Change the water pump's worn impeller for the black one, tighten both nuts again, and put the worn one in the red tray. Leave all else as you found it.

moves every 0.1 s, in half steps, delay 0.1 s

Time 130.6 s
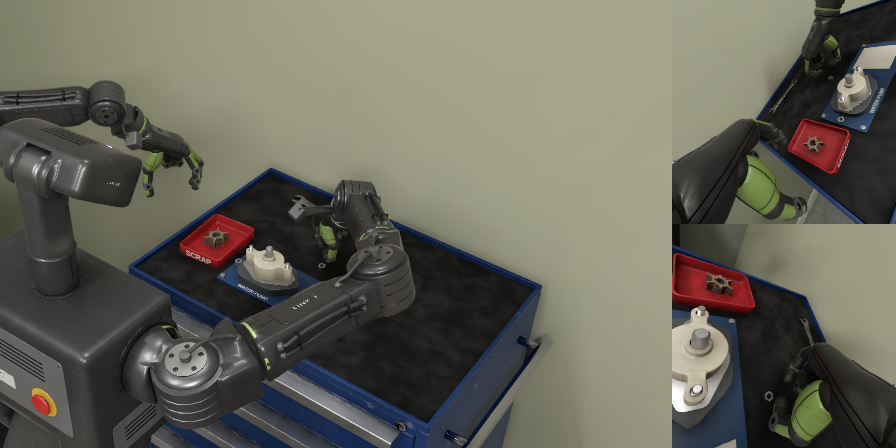C536 R511778604500600500470500595011t518529607i518565608m506543574r490540566l479539560e530716507 L435753618501600500410501457073t515497624i524410625m507409625r490460566l478461560e339709592

hold
hold
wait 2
R500498496
L505498496
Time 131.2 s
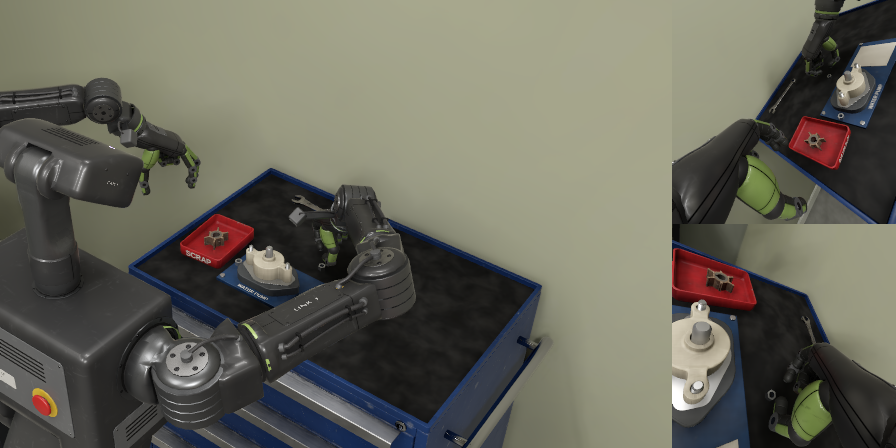C536 R511779604500600500470499595011t518529607i518565608m506543574r490540566l479539560e530717507 L434753619501600500409501459073t515497624i524410625m507409625r490460566l478461560e338710591

hold
hold
hold
R499502497e495496504 L500496496
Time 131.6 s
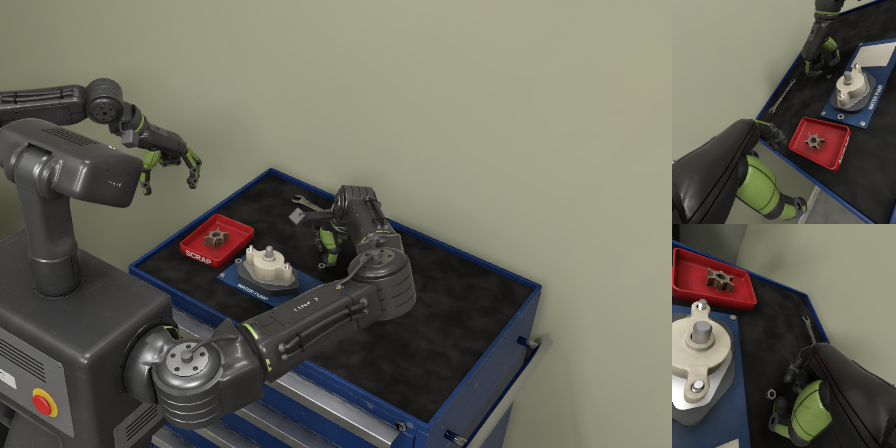C536 R511780604500600500470499595011t518529607i518565608m506543574r490540566l479539560e531717507 L435753619501600500409501459073t515497624i524410625m507409625r490460566l478461560e338710592

R499510497500502500500 Le504494500
R500518496
R500526496500502500500t500501500i500499500
R500530496
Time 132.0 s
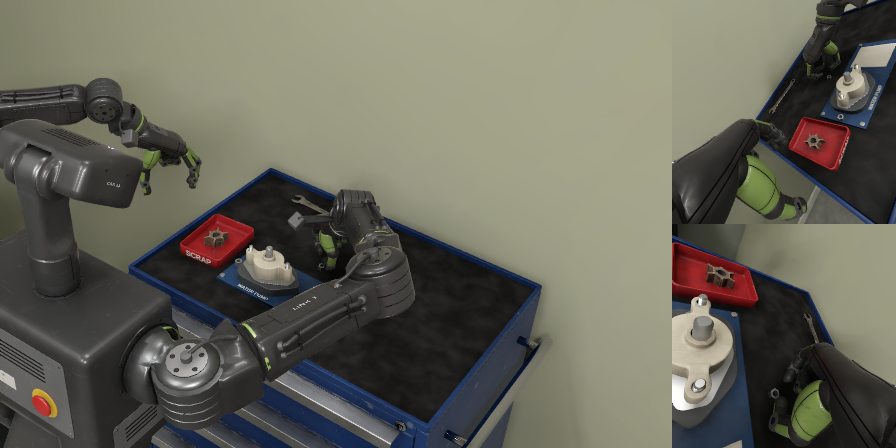C536 R511783604500600500471499596011t518529607i518565608m506543574r490540566l479539560e530717508 L434753619501600500409501459073t515497624i524410625m507409625r490460566l478461560e338709591

R500526496
R500518496
R500512496t500504500i500495500
hold
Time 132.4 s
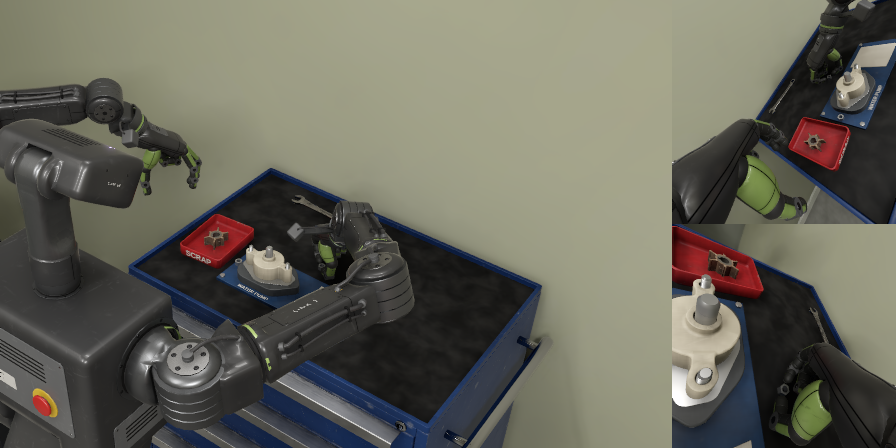C536 R511788603499600500471500596009t518530607i518564608m506543574r490540566l479539560e530720508 L435753619501600500409501459073t515497624i524410625m507409625r490460566l478461560e338710591

Rt500504500
Ri501495501
Rt500502500
Rt500498500i500499500
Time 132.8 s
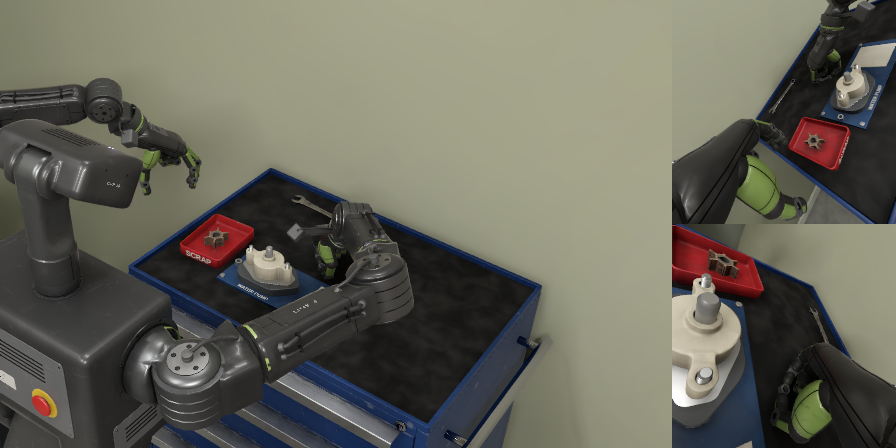C536 R511788604499600501471499596003t518534607i518559608m506543574r490540566l479539560e530720508 L434753619501600500409501459073t515497624i524410625m507409625r490460566l478461560e338710591

R500502496498500499500t500500498i500499498m500500499r500500499l500500499
Rt500503497i500497497m500500497r500500497l500500497
hold
Rt501504499m500500497r500500497l501500497
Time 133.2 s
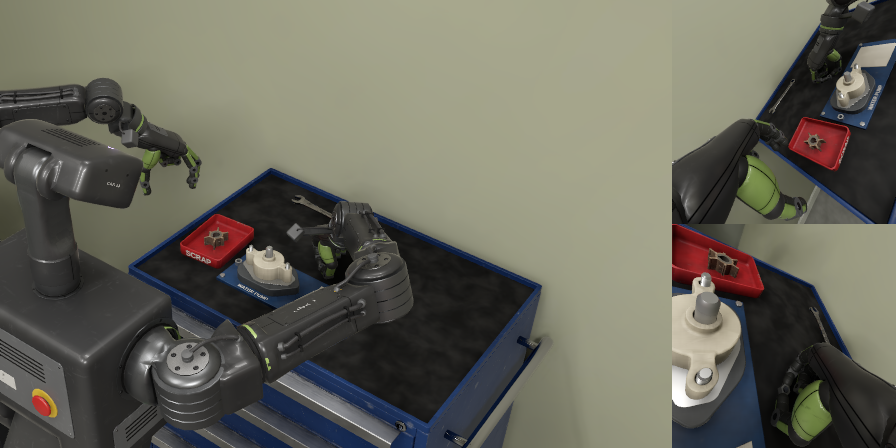C536 R511789604500600500471500596002t518533605i518558607m506543572r490540564l479539558e530720508 L434753619501600500409501459073t515497624i524410625m507409625r490460566l478461560e338710591

Ri501496499m500500497r500500497l501501497
Rm500500497r500500497
R502496496m500500497r500500497l500500498
R500492496t500504498m500500497r500500497l500500498
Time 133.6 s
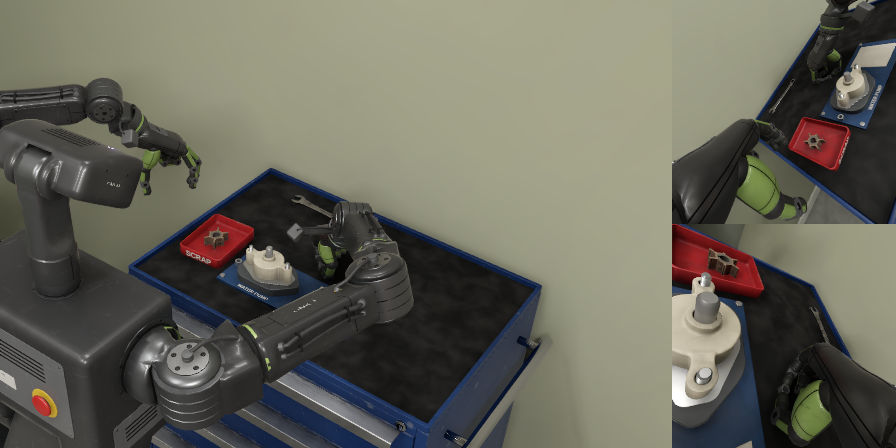C536 R511788603500600500471500596002t518534606i519558607m506543569r490540561l479540555e530720508 L435753619501600500409501459073t515497624i524410625m507409625r490460566l478461560e338710591

R499480497
R501466498i500496499m500500497r500501498l500501498
R501450498
R499440497
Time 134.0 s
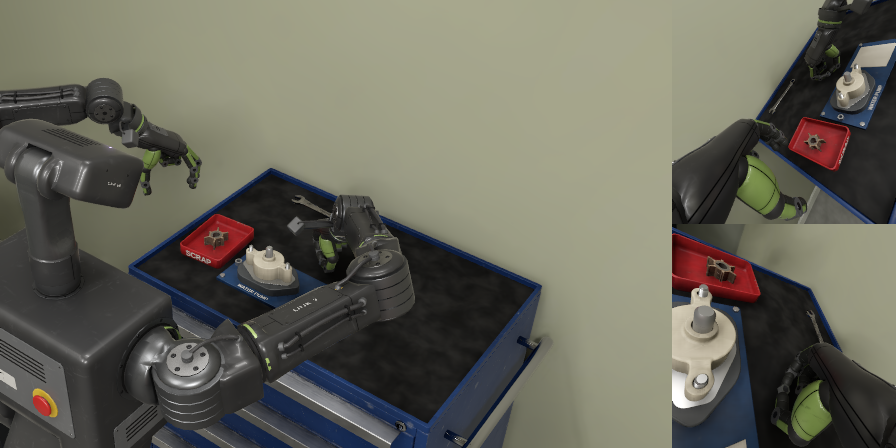C536 R512784603500600500471500596002t518534606i519558608m506544565r491540558l479540552e530718508 L435753619501600500409501459073t515497624i524410625m507409625r490460566l478461560e338710591

R496436494t500504499i501495498m500501498r499501499l500501499e497466496
R492440489500498500500
R484454483500494500500
R477472475500490500500m500501499r500501499
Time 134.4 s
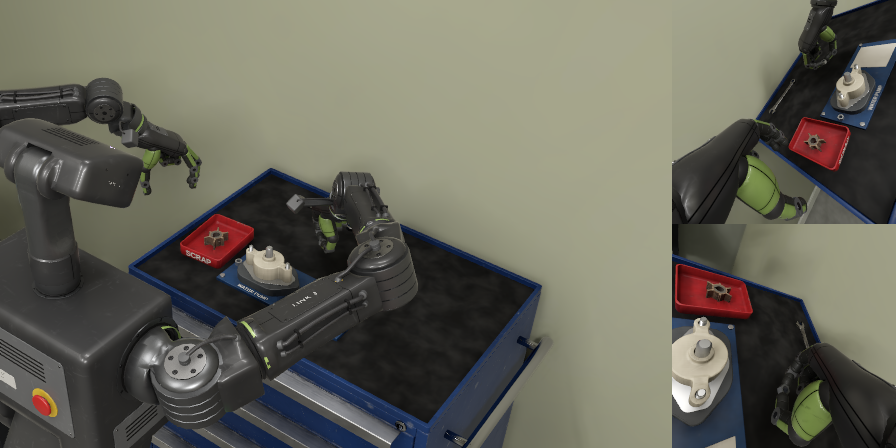C536 R510771602500600500470500595002t518534606i519558608m506544563r490541557l478541551e530711506 L435753619501600500409501459073t515497624i524410625m507409625r490460566l478461560e338709591

R473486466500488500500
R466496460500486500500
R463500458500484500500e509496482
R461500458499484502500e508492480
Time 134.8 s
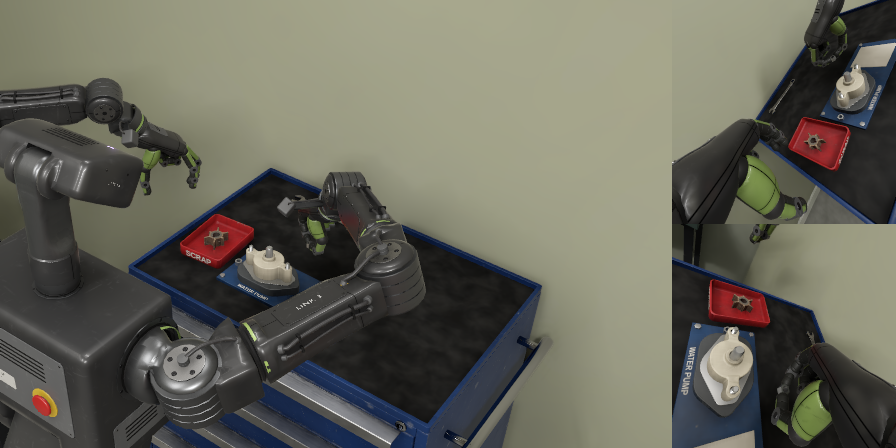C536 R504769595501600500461500592003t518534606i519558608m506545563r490542556l478541551e533709501 L435753619501600500409501459073t515497624i524410625m507409625r490460566l478461560e338709591

R465502459499486502500
R466502465500488500500
R476500472500490500500
R483500480499492502500
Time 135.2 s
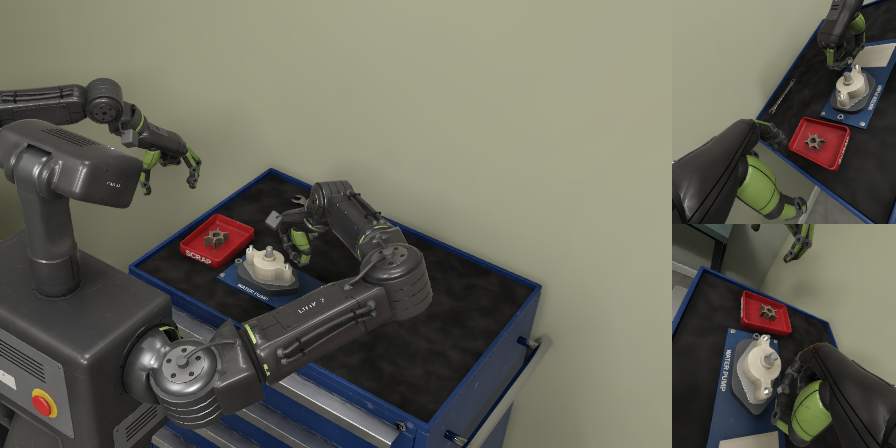C536 R496769587501600500452500588003t518534606i519558608m506545563r490542556l478541551e534708497 L435753619501600500409501459073t515497624i524410625m507409625r490460566l478461560e338709591

R490500488
R496498494
hold
hold
R501500498
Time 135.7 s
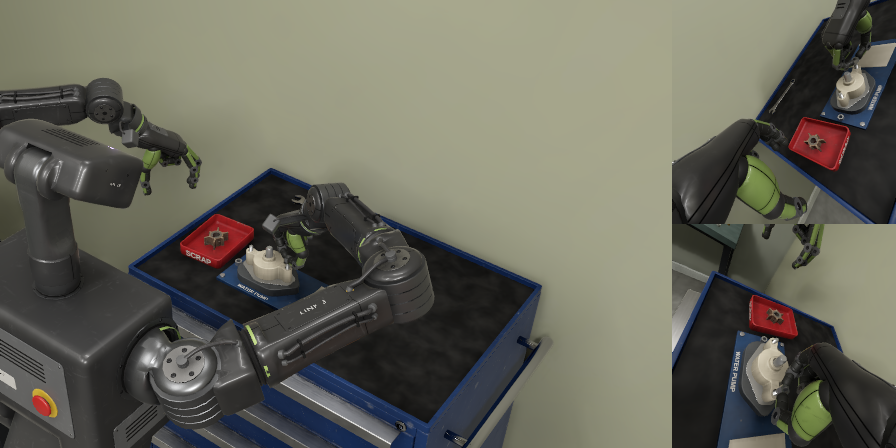C536 R494769585500600500449500586003t518534606i519558608m506545563r490542556l478541551e535708496 L435753619501600500409501459073t515497624i524410625m507409625r490460566l478461560e338709591

R501502498
R499504497
R499506497503500499500
R499508497
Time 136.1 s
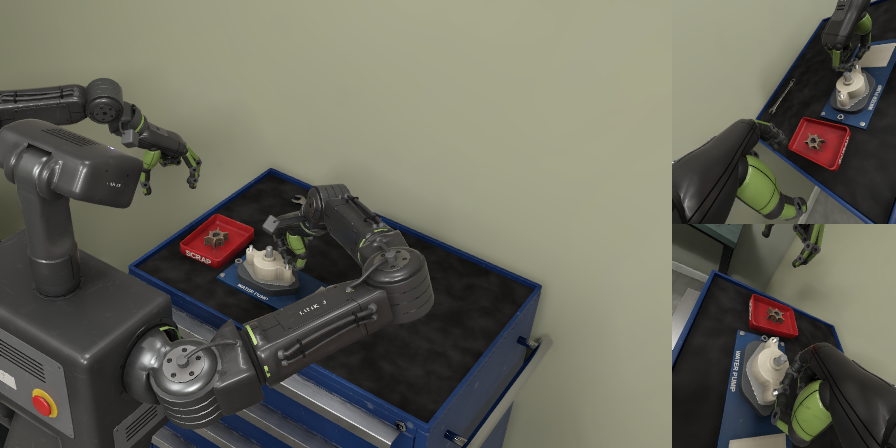C536 R494770586500600500450500586003t518534606i519558608m506545563r490542556l478541551e535708496 L435753619501600500409501459073t515497624i524410625m507409625r490460566l478461560e338709591

R499510497
R501508498
R501506498
R499504497
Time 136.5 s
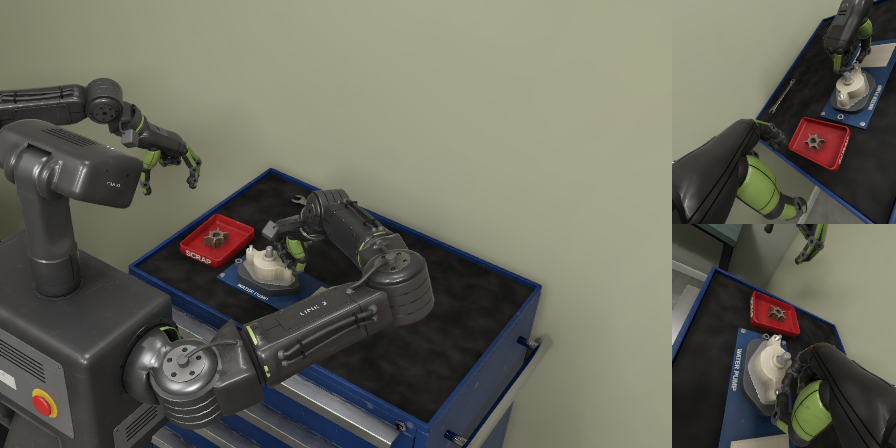C536 R494773586500600500450500586003t518534606i519558608m506545563r490542556l478541551e535709496 L435753619501600500409501459073t515497624i524410625m507409625r490460566l478461560e338709591

hold
hold
R502500496500524500500t501505498i501495497r500501499e487460503
R502500496500548500500t501507497i501493496
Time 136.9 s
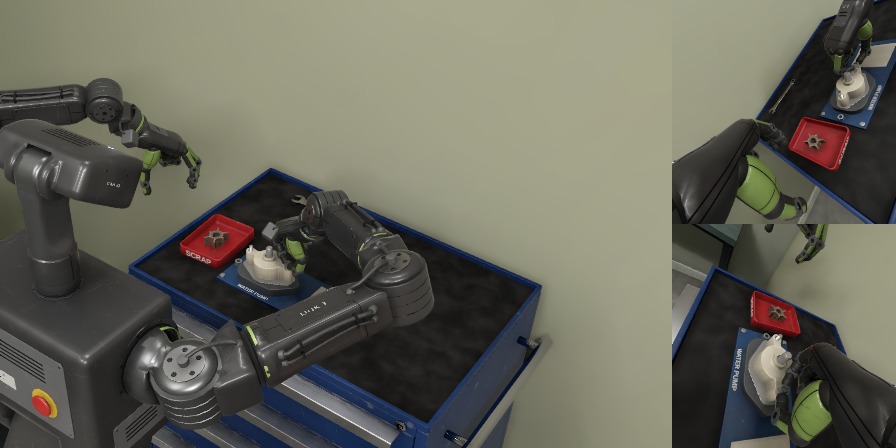C536 R494773586500600501451499587003t518534606i519558608m506545563r490542556l478541551e535710496 L435753619501600500409501459073t515497624i524410625m507409625r490460566l478461560e338709591

R503498495501558498500
R503498495500560500500t501508497i502492496e478462511
R502498496500566500500e496506512
R500500496500570500500e504534518
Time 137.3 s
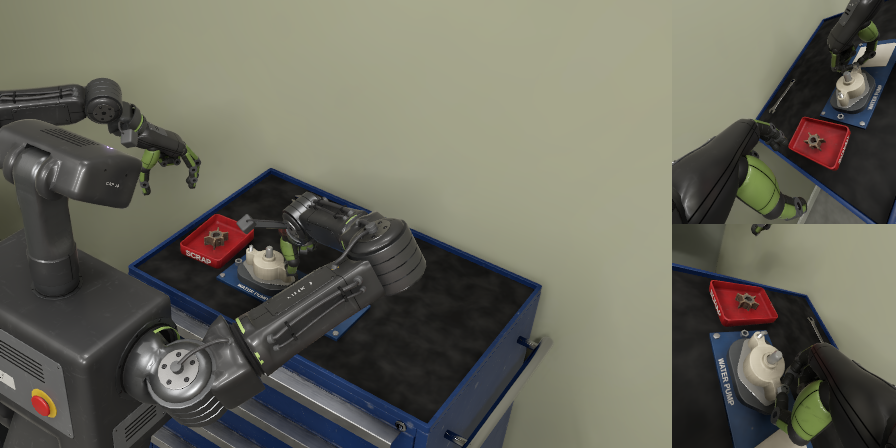C536 R495773585500600500493500600002t518534606i519558608m506545563r490543556l478541551e530697497 L434753619501600500409501459073t515497624i524410625m507409625r490460566l478461560e338709591

R500498496500574500500i501492495e501544528
R500498496500588500500
R498498495500606500500
R497498496501616498500
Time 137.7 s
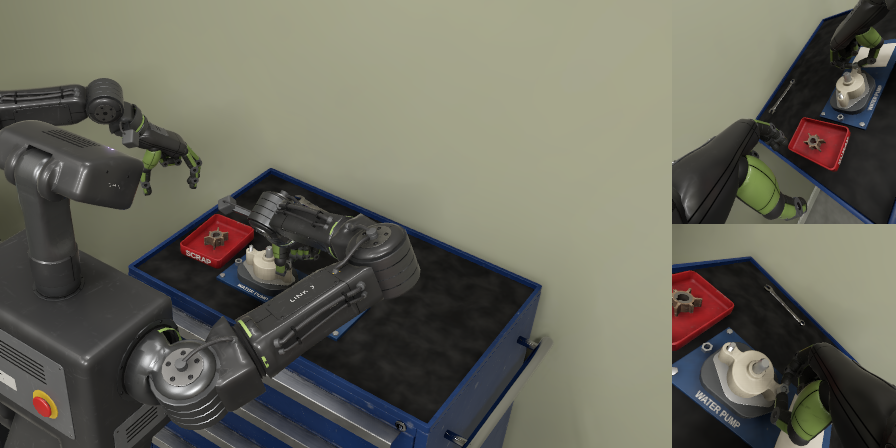C536 R495773585500600500552500585002t518534606i520557608m506545563r490543556l478541551e529703503 L435753619501600500409501459073t515497624i524410625m507409625r490460566l478461560e338710591

R497496496501618498500
R499496497500616500500e429510578
R499496497500614500500t501506497i500493496e424504569
R498496499500578500500t501503499i500497499
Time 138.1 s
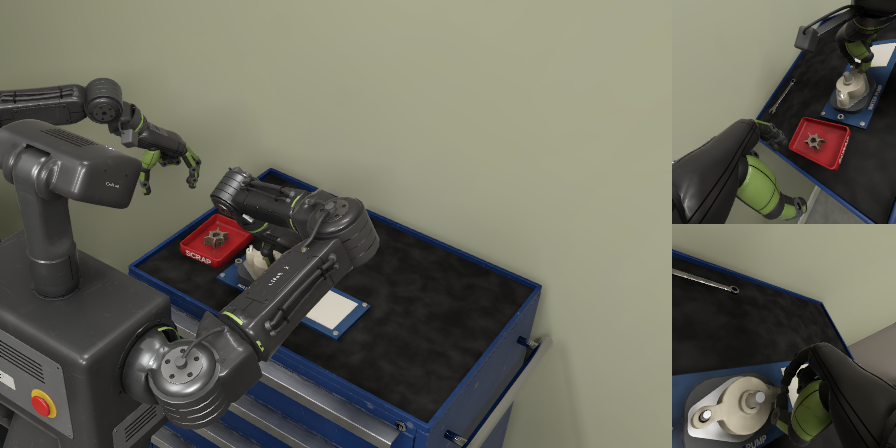C536 R494773584500600501599500514003t518533607i520557608m506545563r490543556l478541551e516704520 L434753619501600500409501459073t515497624i524410625m507409625r490460566l478461560e338709591

Rt500499500i500501500
R500498500499506502500t500497500i500503500
R501498498t500496501i500504500
hold
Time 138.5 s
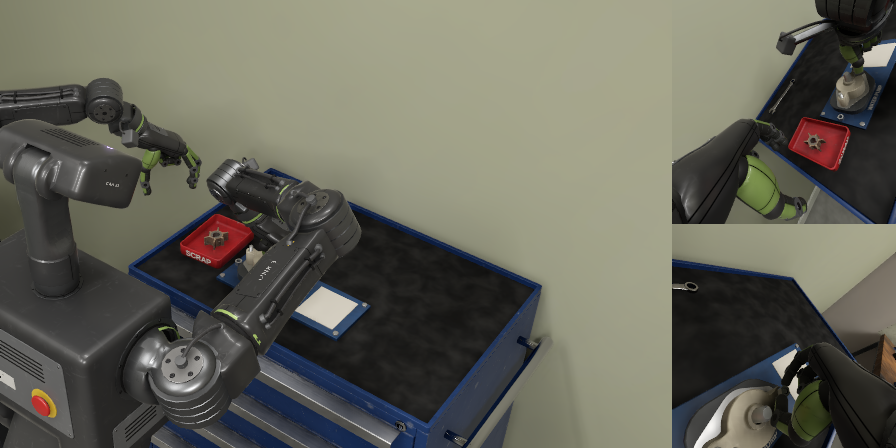C536 R494773584501600500599499490006t517531607i519559608m506545563r490543556l478541551e509705525 L435753619501600500409501459073t515497624i524410625m507409625r490460566l478461560e338709591

Rt500499500i500503500m500500501r500500501l500500501
R499498497500496500500t500501499i499502500m500499505r500498504l500500503
R502496496500460500500m500498507r500499504l500499503
R505492496501414503500t500501499m500498507r500498506l501498505
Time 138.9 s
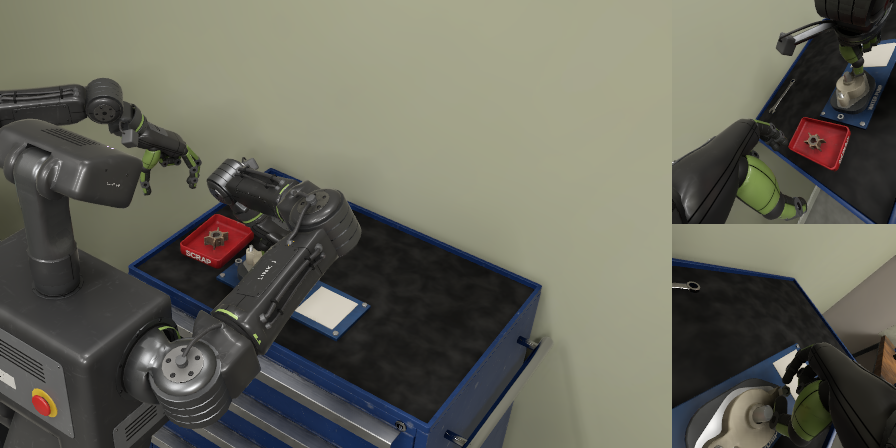C536 R494773585501600500600499495009t517530607i519563608m506545565r490542558l478541553e509705525 L434753619501600500409501459073t515497624i524410625m507409625r490460566l478461560e338709591

R503494495501390503500m500500506l500499503e563476434
R502496496499386502500m500500505r500500504l500500503
R500498500499384502500r500500502l500500502
R499500502499386502500r500500502e561514426
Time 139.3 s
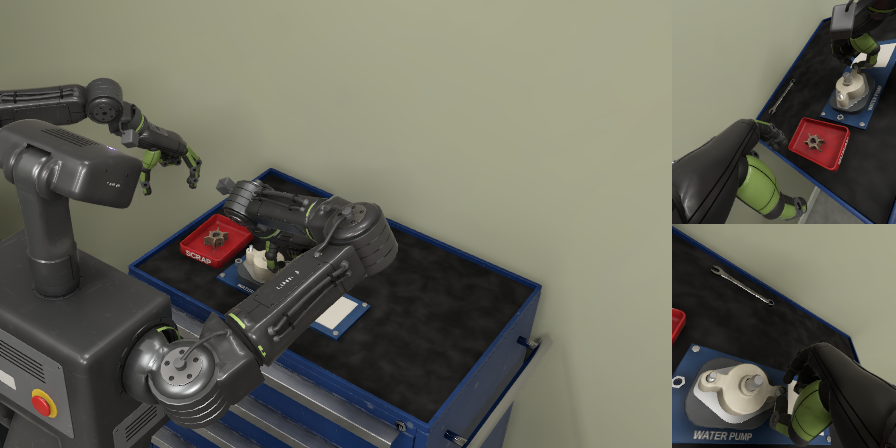C536 R494772584500600500572500569008t517530606i518563608m506543573r490541563l478540557e522701512 L435753619501600500409501459073t515497624i524410625m507409625r490460566l478461560e338709591

R498500499502396501500r500500502
R498498499501412503500r500500502l500500501e532508451
R500498500501422503500t500504500i500496500l501499502
R500496500501426503500t500505500i500495500 L499498497
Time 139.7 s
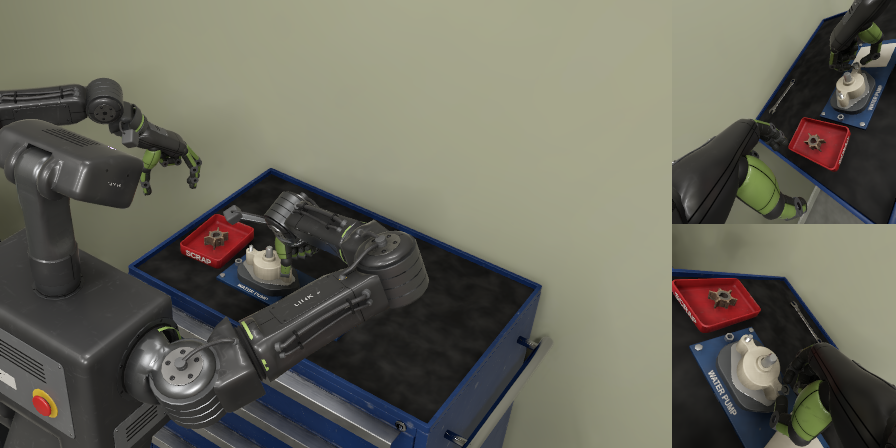C536 R494773585501600499506500600008t517530606i518563608m506543574r490541566l478540559e532703499 L435753619501600500409501459073t515497624i524410625m507409625r490460566l478461560e338709591

R498498499501430503500
R498500499502434501500t500500499i500498499e515556497
R501500498502444501500t501507495i502492495m500500498r500500498l500501498e513564502
R501500498500468500500t502513492i503487492m500500497r500500497l500500497
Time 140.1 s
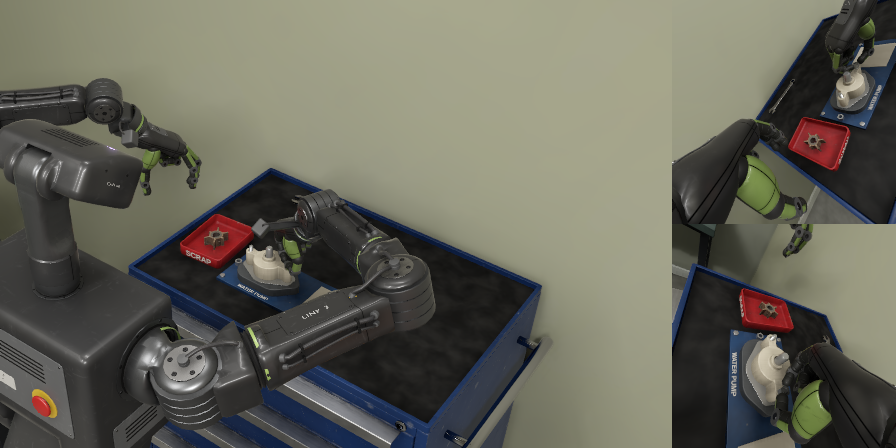C536 R494772585500600501457499590003t518533606i518559608m506543574r490541566l479539560e536711495 L435753619501600500409501459073t515497624i524410625m507409625r490460566l478461560e338710591

R499498497500502500500t502514492i503486491m500500497l501500497
R500498496501538498500t501514493i501486492m500500497r500500497l501500497
R498498495499562497500t500513494i499488493m500500497r500500497
R502498496499570497500t500512495i501488494m500500497l500500498
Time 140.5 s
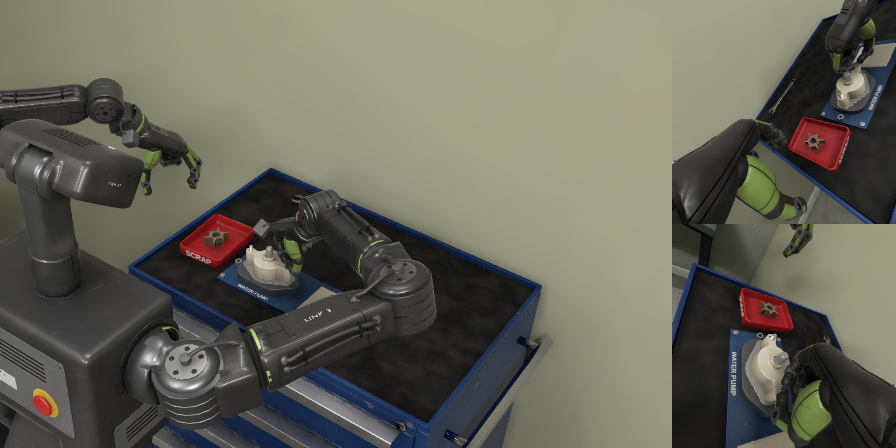C536 R494772585500600500467500594001t518535606i519558608m506543570r490541563l479539556e537713495 L435753619501600500409501459073t515497624i524410625m507409625r490460566l478461560e338710591

R502500496500574500500t501510495i501489494m500500497r500500497l500500498
R503500495502576501500t501508496i501491495m500500497l500500498
R505500496501580498500t501507496i502492495m500500497r500500497l500501498
R503498495501594498500t501506497i502493496m500500497r499501497l500501498
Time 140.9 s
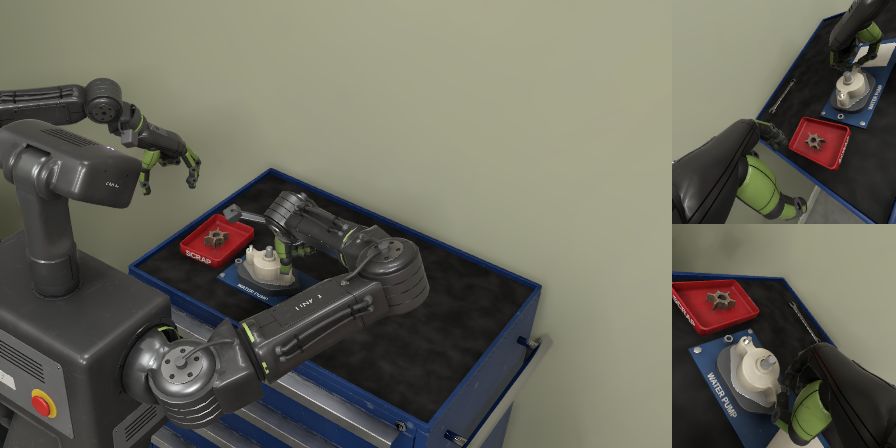C536 R494772585500600500522500598001t518534606i518558608m506543566r491540559l479539554e533706498 L434753619501600500409501459073t515497624i524410625m507409625r490460566l478461560e338710591

R503498495500610500500t500505498i501494497m500501498e446486574
R500498496500618500500m500501498l500501499
R500496496501618498500r500501499l500501499e429500581
R500496496501616498500m500501499
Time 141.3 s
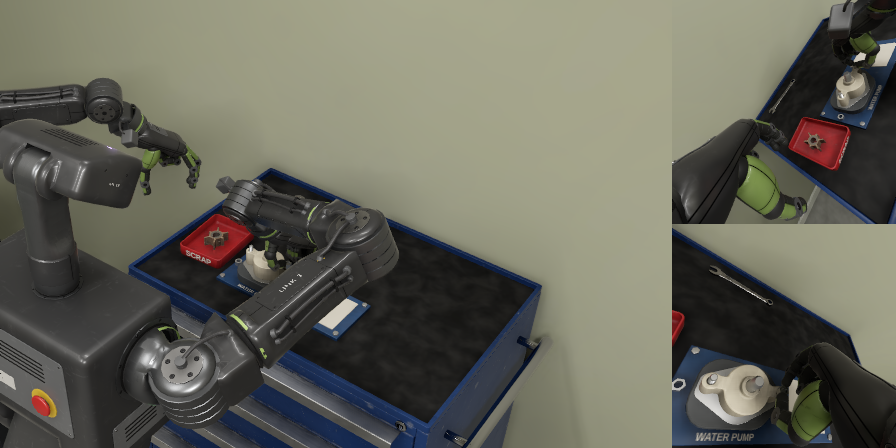C536 R494773585500600500587500550002t518534606i519558608m506544563r490541557l479541552e523704513 L434753619501600500409501459073t515497624i524410625m507409625r490460566l478461560e338709591

R498498495500608500500t500504498i500496498
R498498495500568500500t500502499i500499499e458512537
R500498496500514500500t500499500i500501500m500499501r500499500l500500501
R502498496500452500500t500497500i500503500
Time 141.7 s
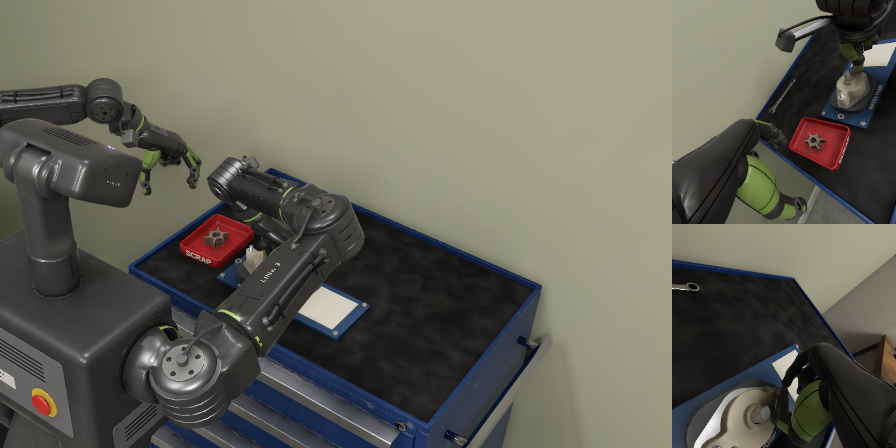C536 R494773585500600501600500490003t518534606i518558608m506545563r490542557l478541551e511706525 L435753619501600500409501459073t515497624i524410625m507409625r490460566l478461560e338709591

R504500497499406502500t501495501i500504500
R504500497499388502500e565488435
R501500498499386502500t500499500i499503500m500500502r500500502l500499501
R500500500499384502500m500500506r500498503l501498503e564504423
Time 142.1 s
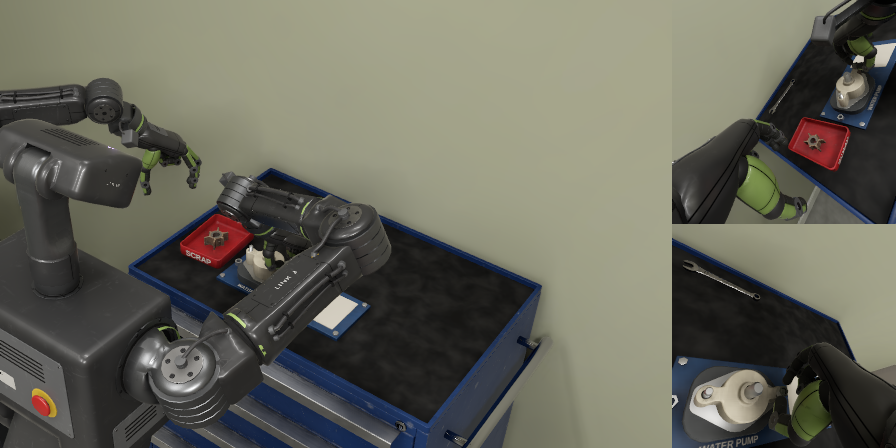C536 R494773584500600500583500556009t518529607i518562608m506544564r490541557l478541552e520704515 L435753619501600500409501459073t515497624i524410625m507409625r490460566l478461560e338709591

R500500500501386503500m500499507r500499505l500499502
R500498500502400501500m500500506l501498503e541508438
R498498499502414501500m500500505r500500503l501499504
R498496499501422503500t500505500i501495500m500500504r500501505l501500505
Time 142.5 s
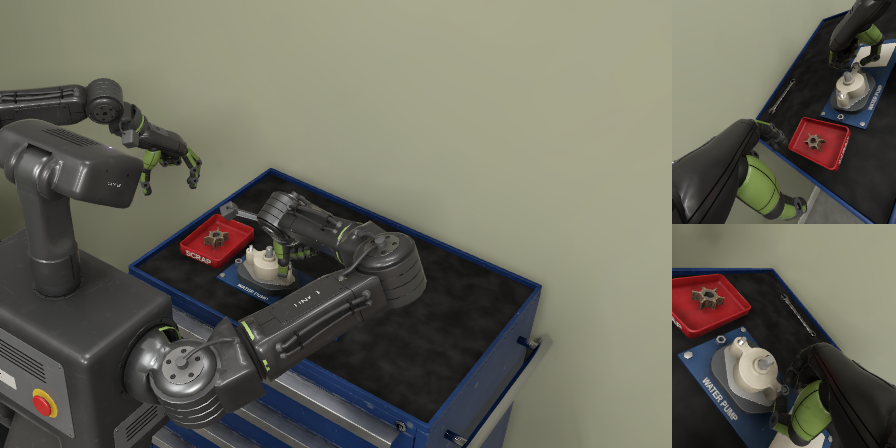C536 R494773585501600500518500598008t518530607i518563608m506543571r490540562l478539555e532705500 L435753619501600500409501459073t515497624i524410625m507409625r490460566l478461560e338709591

R500496500501428503500e515518479
R501498498501430503500
R500498500501430503500t500498499i500499499e513558500
R500498500502448501500t500506496i501492495m500500498r500500498l500500499
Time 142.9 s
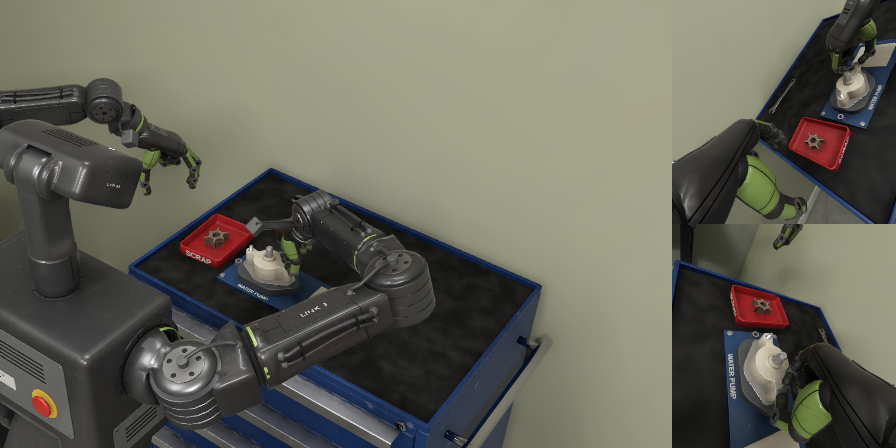C536 R494772585500600500464500593003t518533607i518559608m506543574r490541566l479539560e536709495 L434753619501600500409501459073t515497624i524410625m507409625r490460566l478461560e338710591

Rt501513492i502486491m500500497r500500497l500500497
R500498496500512500500t502517491i503485490m500500497
R500498496498544499500t501515492i501486491m500500497r500500497
R495498493499562497500i498486492m500500497r500500497l501501498
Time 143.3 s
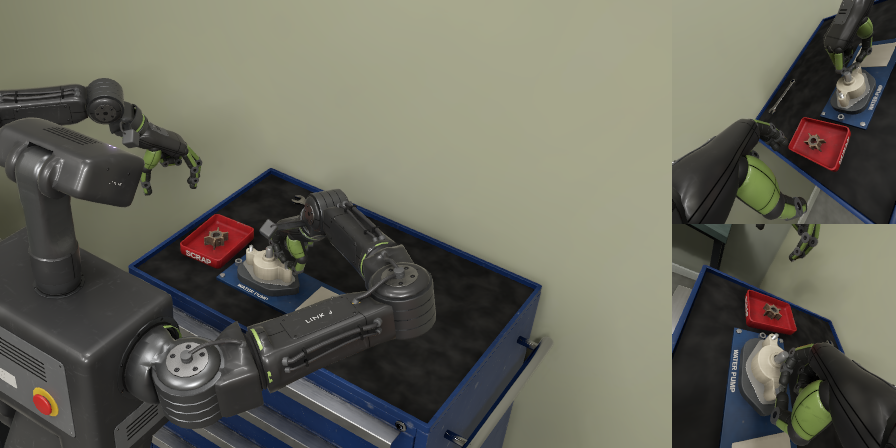C536 R495773586499600500458500591001t518534606i523557607m506543571r490540563l479539557e537715495 L435753619501600500409501459073t515497624i524410625m507409625r490460566l478461560e338709591

R498498495501570498500t502512494i500488493m500500497l501501498
R500500496501574498500t502511494i501488493m500500497r500500497l501501498e481466519
R502500496501578498500t502509495i502490494m500500497l500500498
R500500496501582498500t501507496i501492495m500500497r500500497l500500498
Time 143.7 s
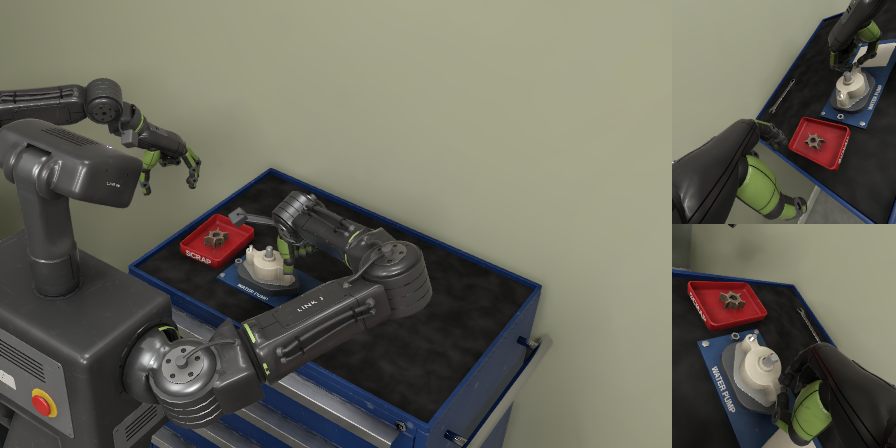C536 R494772585500600500511500599001t517535606i519558608m507543568r490541560l479540555e534706497 L434753619501600500409501459073t515497624i524410625m507409625r490460566l478461560e338709591

R500498496501596498500t501506497i500493496m500500497l500500498e455478562
R500498496501612498500t501505497r500501498l500500498
R500498496501618498500i501494497m500501498l500501498e430490583
R500496496499618497500t501505498r499501499
